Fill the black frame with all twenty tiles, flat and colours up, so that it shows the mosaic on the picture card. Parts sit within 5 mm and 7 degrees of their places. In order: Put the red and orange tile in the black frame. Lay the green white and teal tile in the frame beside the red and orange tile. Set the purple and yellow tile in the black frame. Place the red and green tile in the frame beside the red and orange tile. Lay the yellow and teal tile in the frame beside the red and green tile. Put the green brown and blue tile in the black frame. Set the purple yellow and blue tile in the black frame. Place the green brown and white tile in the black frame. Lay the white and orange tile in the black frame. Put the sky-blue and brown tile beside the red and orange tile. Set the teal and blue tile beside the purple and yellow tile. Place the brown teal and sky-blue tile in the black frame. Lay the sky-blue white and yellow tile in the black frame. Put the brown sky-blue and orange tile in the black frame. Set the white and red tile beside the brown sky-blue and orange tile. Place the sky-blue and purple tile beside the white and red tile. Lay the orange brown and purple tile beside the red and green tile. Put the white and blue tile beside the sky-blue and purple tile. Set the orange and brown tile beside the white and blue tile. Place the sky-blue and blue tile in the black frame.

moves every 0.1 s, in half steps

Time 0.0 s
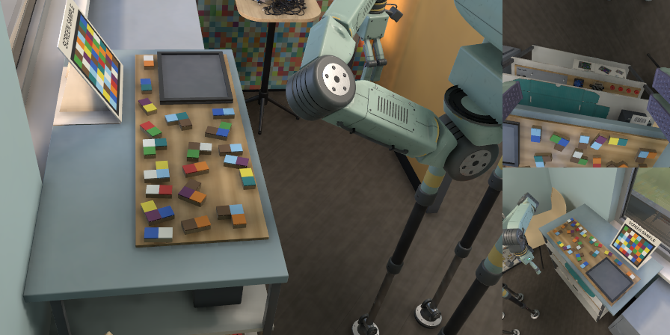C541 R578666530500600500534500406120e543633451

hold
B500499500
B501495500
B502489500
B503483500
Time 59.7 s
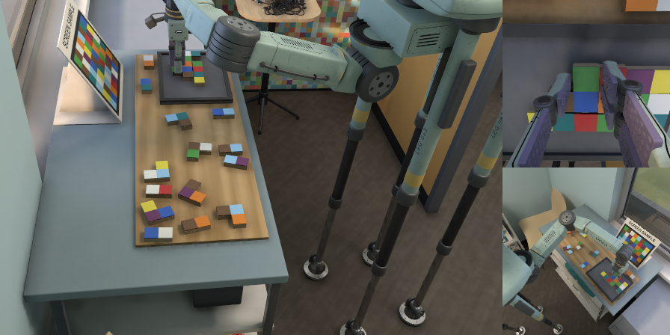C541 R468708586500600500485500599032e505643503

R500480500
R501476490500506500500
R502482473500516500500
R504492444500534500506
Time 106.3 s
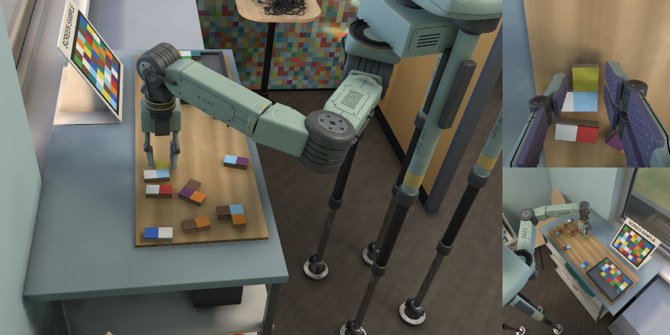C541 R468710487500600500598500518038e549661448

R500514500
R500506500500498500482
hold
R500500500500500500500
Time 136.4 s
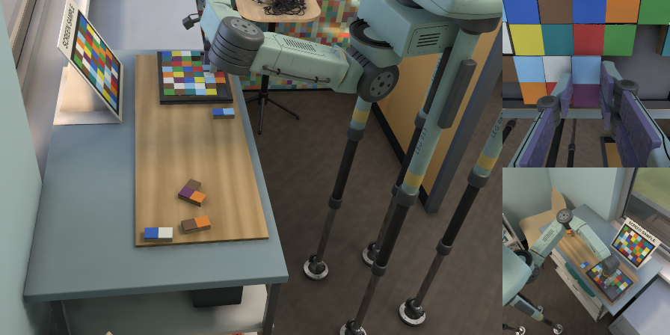C541 R493708589500600500485500599027e506642500

R500500500500500500505
hold
hold
R500492500
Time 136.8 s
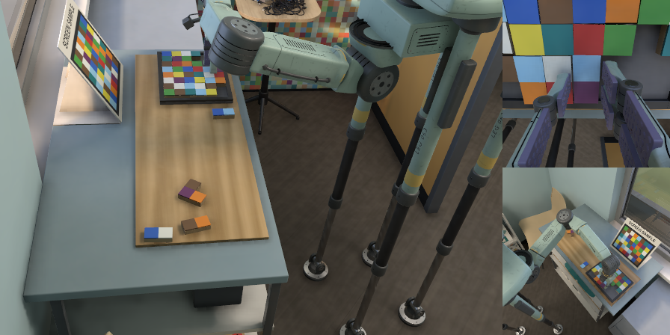C541 R493708589500600500485500599032e506642500

R500480500
R499476491500498500500
R499484475500494500500
R497492445500488500506
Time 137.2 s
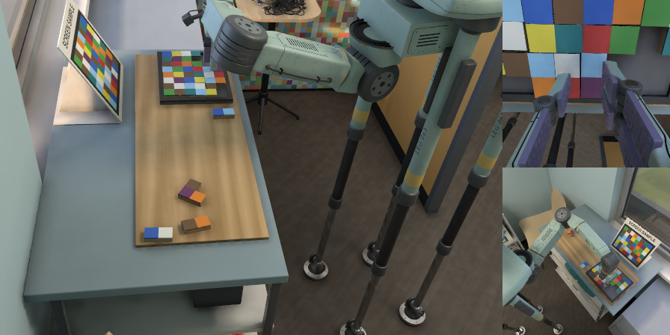C541 R493704586500600501482500598032e508640498

R498496415500480500500
R496498393500474500500
R494500378498470501500e564504401
R494500375497470499500
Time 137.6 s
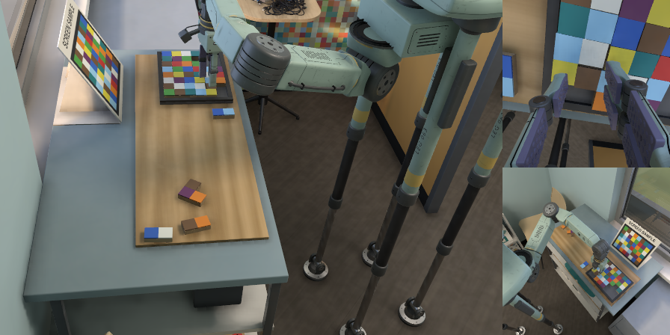C541 R492704564499600500465499593038e518640480

R494500375499470498500
R493500373499470498500
R494500375500470500500
R494500375500470500500
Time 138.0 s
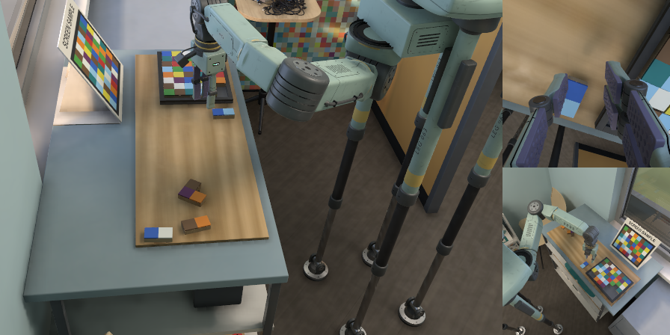C541 R490703538500600501446499584038e535641462

R495500372500470500500
R495500372497468499500e586514448
R494500375497470499500e579516457
R494500375497470499500e577510465
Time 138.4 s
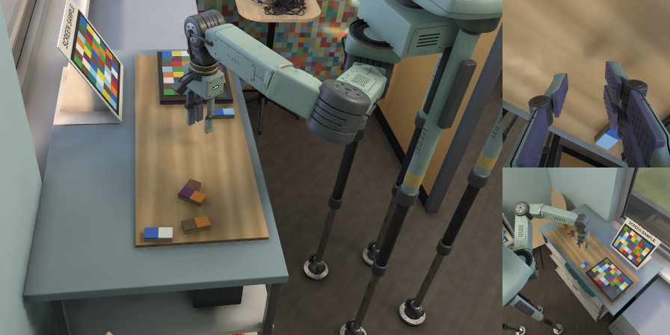C541 R489703512500600501429499570038e553644451

R493500373500470500500
R493502376500470500500
R493502373497468499500
R496506381497470499500
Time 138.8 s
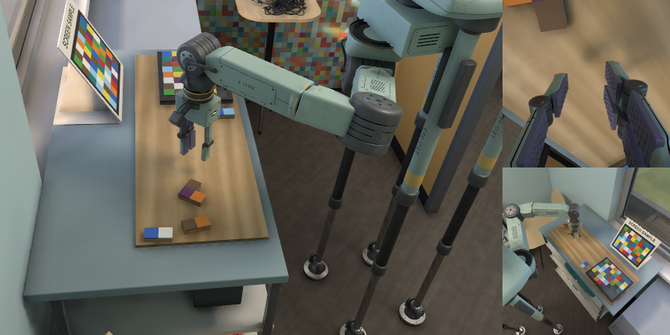C541 R488704486500600500415500553038e567646445

R496510397498476501500
R496514428500482500500
R497516453498488501500
R499514475
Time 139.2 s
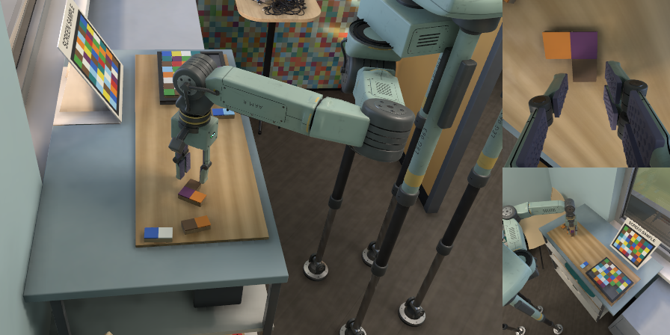C541 R487707472499600500409499542038e573648444

R499506491498498501500
hold
hold
hold
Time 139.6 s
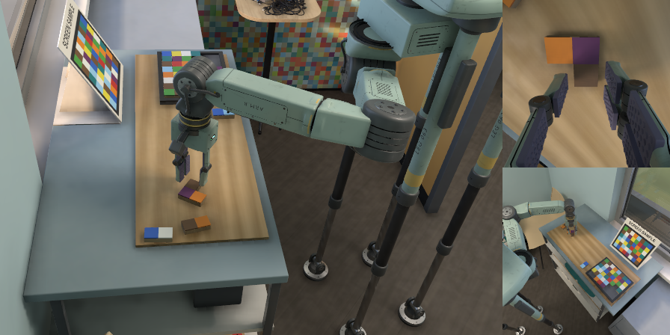C541 R487707472499600500409499542038e574648444

R500510500
R498520501
R498522501
R500516500
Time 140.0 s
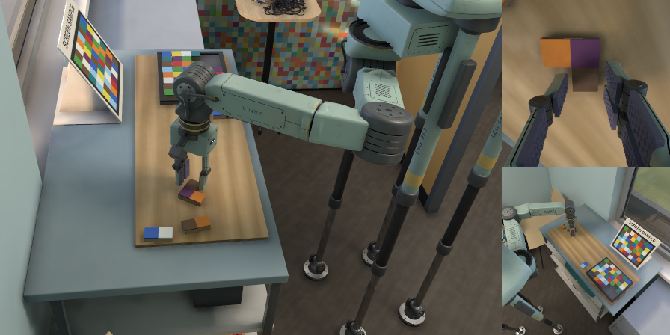C541 R487710472499600500409500542038e573649443

R500510500
R500506500500498500482
hold
hold
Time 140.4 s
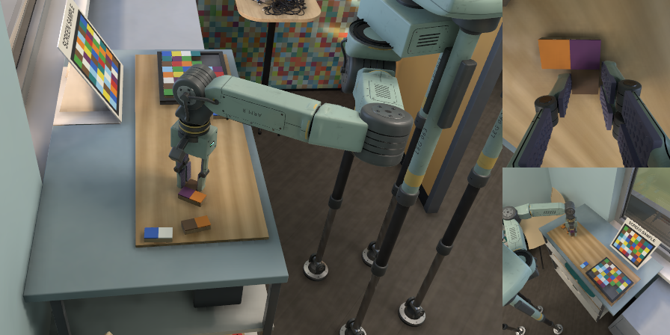C541 R487711472499600500409499541028e573650443

hold
hold
hold
R500496500
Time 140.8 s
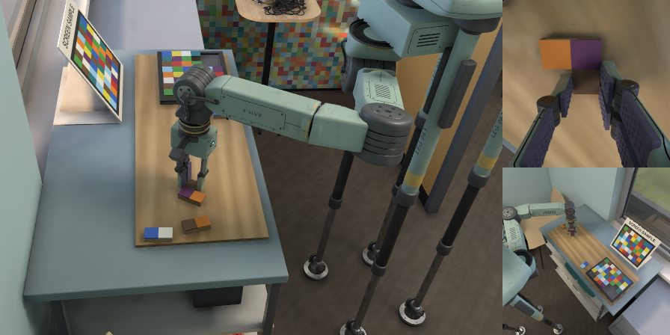C541 R487711472499600500409499541027e573650443

R500478500500500500490
R501458502500502500500
R501452518500512500500
R500462539500524500500
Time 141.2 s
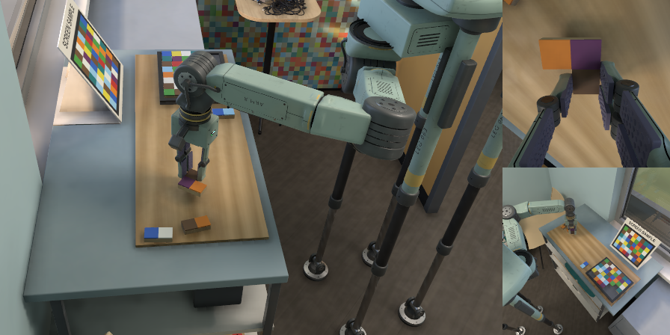C541 R487705473499600500410499544027e573647444

R501474574499544498500e469494507
R499484603499560498500e453504507
R500492624502572499500e437508512
R501498633502578499500
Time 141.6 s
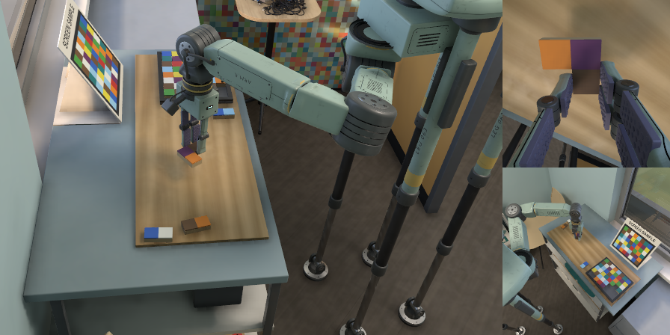C541 R487701495500600500439500579027e565646446

R503500632502578499500
R503500636500580500500
R501500637500580500500
R500502635502580499500
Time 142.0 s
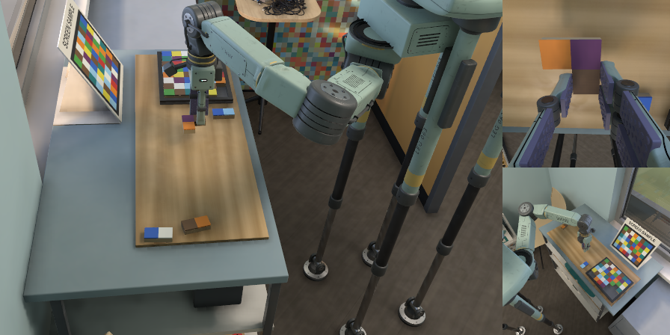C541 R488701523500600499491501600027e547646452

R501502633502580499500
R501500633502580499500
R502498634500578500500e401512576
R502500634502578499500
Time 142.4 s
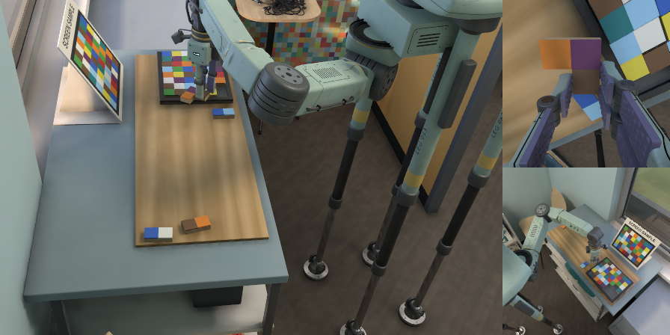C541 R488701550500600499545501589027e527647466

R502500634502580499500
R502500634502580499500
R501502633501578502500
R500504631501576502500
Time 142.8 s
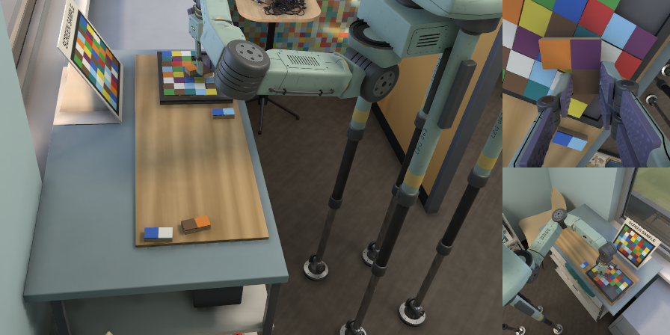C541 R489701578501600499586500551027e509649488

R501506614503566501500
R501510595502556499500
R501514563503538501500
R499514540501524502500
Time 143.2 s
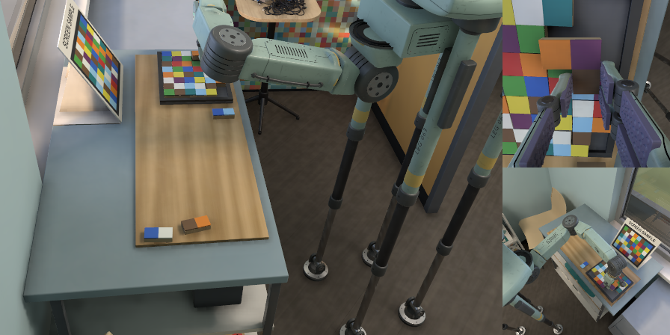C541 R489703594501600499598499519027e501651506

R498508515501510502500
hold
hold
hold
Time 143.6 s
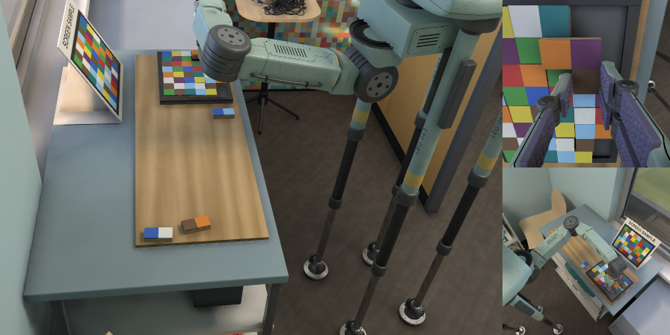C541 R489704596500600499599500515027e501652508

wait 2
R502504499
R502508499
R501514497
R499514498
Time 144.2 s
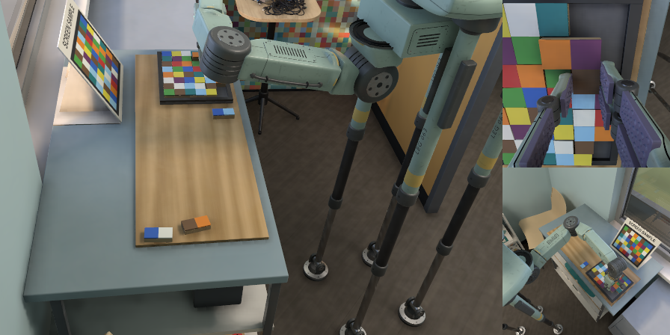C541 R489706596500600499599500515027e501652507

R497512499
R496510500
hold
hold
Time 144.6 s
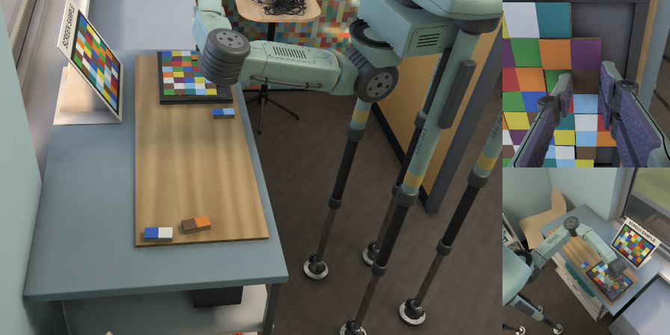C541 R489708596500600499599500515027e501654507

hold
R500500500500502500510
R500500500500502500505
R500500500500500500500
hold
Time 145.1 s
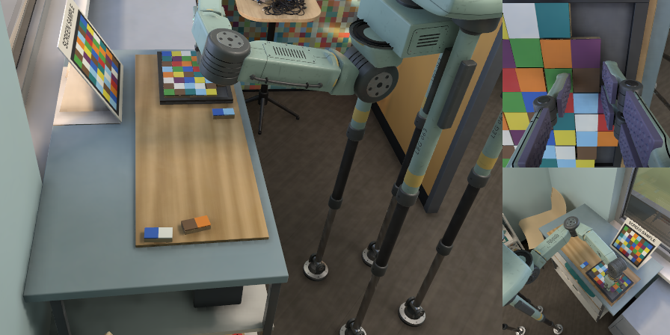C541 R489708596500600499599500514032e501654507

R500498500
R500488500
R498476497
R497478483500496500500
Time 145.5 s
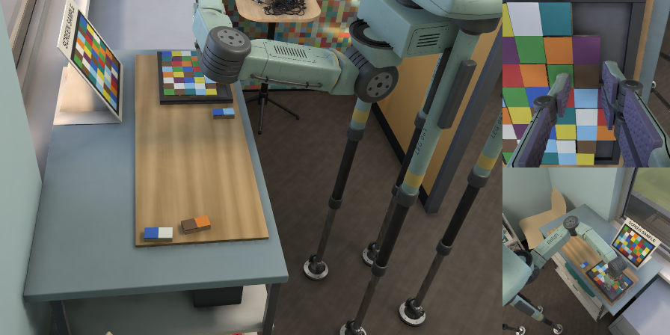C541 R488705596500600499599500515032e501652507

R496488463500490500506
R494494429500480500500
R490496399500472500500e534506409
R488498379500468500500
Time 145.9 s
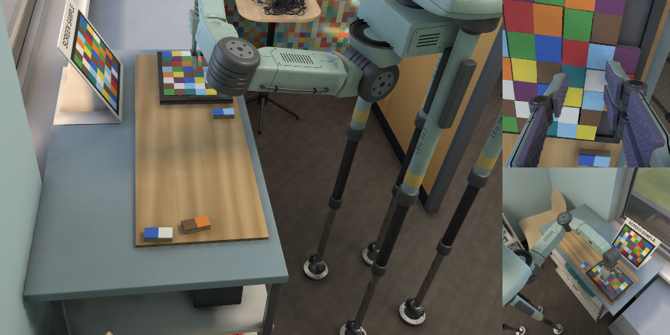C541 R487703580500600500596500529038e505652495

R488500372500466500500
R488500372499466498500
R487500370499464498500
R486500368499464498500
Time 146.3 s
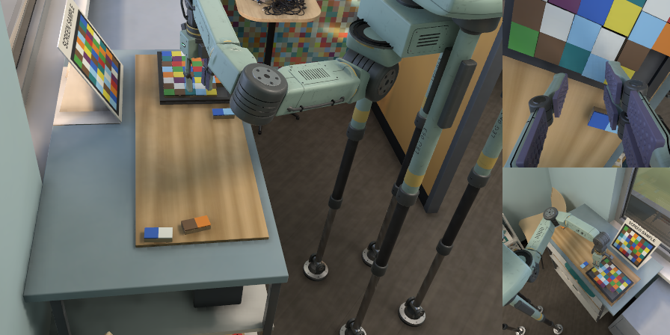C541 R484703553500600500585500552038e518653473

R487500370500464500500
R488500372498466501500
R487500370497466499500
R488500372499466498500e575512446
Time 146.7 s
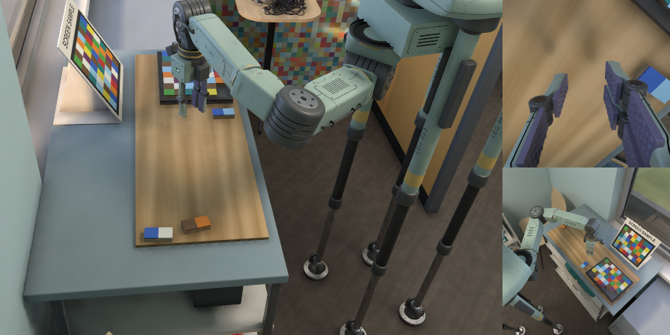C541 R481703527500600500570500571038e535654458

R488502372500466500500e574512453
R489502369498464501500e573510458
R488500372498466501500e565506468
R486498373498466501500e559504474
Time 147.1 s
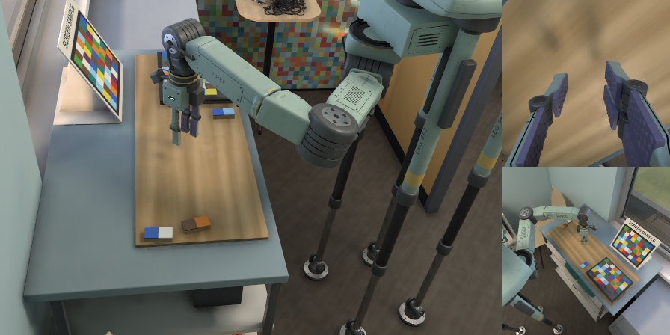C541 R479703503500600500553500585038e550657449

R487500370499464498500e550506479
R487500370499464498500e542504484
R487500370498466501500
R488500372498466501500
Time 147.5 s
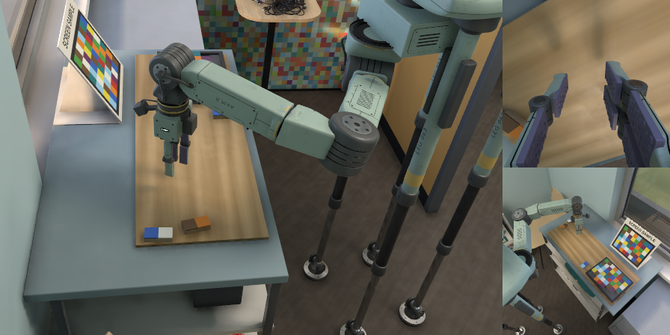C541 R476703473500600500528500596038e559658445

R487500370498464501500
R487502370498464501500
R486504373498466501500
R489508390498470501500
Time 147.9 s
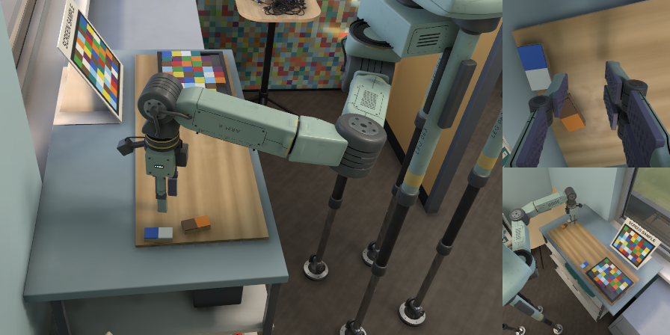C541 R474704447501600501503499600038e563658444

R489512408498476501500
R491516438498484501500
R494514464498490501500
R496510486
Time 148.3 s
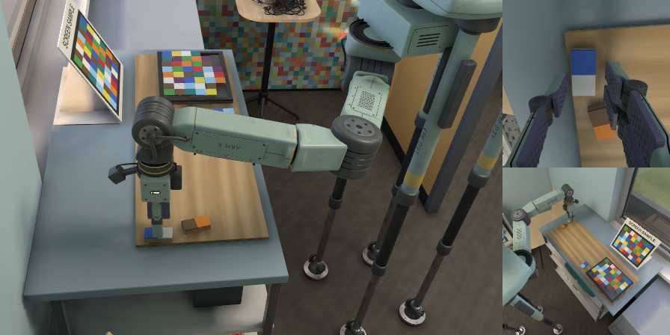C541 R472707435500600501492499600038e561659444

hold
hold
R500500500
hold
R500510500
